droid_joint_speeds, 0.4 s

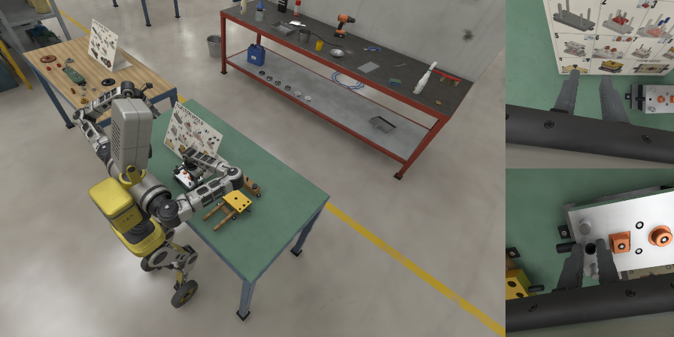R joints 94 16 -101 114 -91 79 -84, 323 -1 943, 0 0 -100, -3 100 0, 18. L joints 100 87 -65 120 -83 92 23, 389 358 1170, 49 -10 -87, -21 -98 0, 28. Torso joints 435. Base. Camera -159 -758 2108, 51 39 -77, 67 -74 7

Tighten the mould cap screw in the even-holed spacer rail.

[0.00, 0.00, -0.02, 0.00, 0.00, -0.03, -2.07, 0.84, -0.01, 0.01, -0.01, 0.01, -0.01, -0.02, 0.00, 0.75, 0.005, 0.000, 0.000, 0.000]
